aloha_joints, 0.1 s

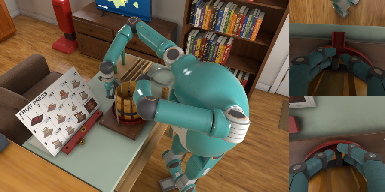R joints 75 96 -82 120 -88 73 2, 339 -394 93, -10 -5 -99, -78 -62 11, 11, tips 0 -14 145, 12 8 145, -12 20 147. L joints 117 -4 -92 90 -77 61 151, 194 -219 93, -11 -6 -99, 77 62 -12, 12, tips 0 16 145, 12 -9 145, -12 -17 147. Torso joints 474. Base. Camera 554 621 1129, -27 -65 -71, -93 38 0
[2.043, -0.066, -1.600, 1.571, -1.336, 1.067, 2.641, 0.10, 0.000, 0.016, 0.145, 0.012, -0.009, 0.145, -0.012, -0.017, 0.147, 1.313, 1.667, -1.433, 2.091, -1.538, 1.274, 0.043, 0.09, 0.000, -0.014, 0.145, 0.012, 0.008, 0.145, -0.012, 0.020, 0.147, 0.474, 0.000, 0.000, 0.000]

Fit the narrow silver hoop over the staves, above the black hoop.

[2.044, -0.066, -1.600, 1.571, -1.336, 1.067, 2.641, 0.26, 0.000, 0.025, 0.145, 0.012, -0.024, 0.146, -0.012, -0.025, 0.147, 1.313, 1.667, -1.433, 2.091, -1.538, 1.274, 0.044, 0.29, 0.000, -0.027, 0.145, 0.012, 0.024, 0.146, -0.012, 0.029, 0.147, 0.474, 0.000, 0.000, 0.000]
